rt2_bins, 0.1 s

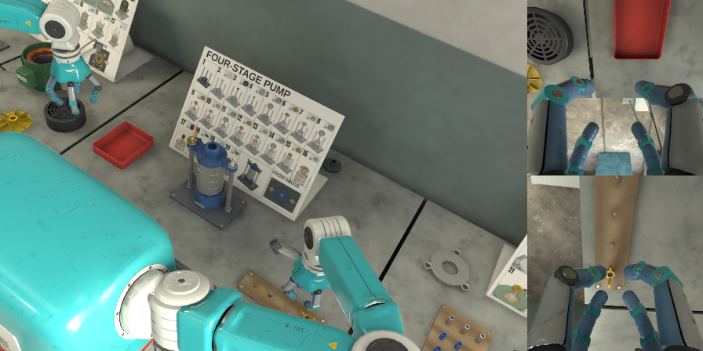R 316 -391 87, 0 0 -100, 77 -64 0, 30, tips 0 -22 123, 22 0 123, 0 21 123, -21 0 123. L 355 306 199, 0 0 -100, 71 -70 1, 59, tips 0 36 123, 37 0 124, 0 -37 123, -36 0 123. Base. Camera -221 -504 1004, 61 29 -74, 55 -82 13

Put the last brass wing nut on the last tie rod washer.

0 126 122 122 128 128 124 196 128 128 128 128 128 128 128 128 128 128 128 128 128 128 128 128 128 128 135 128 128 128 128 128 128 128 128 128 128 128 128 128 128 128
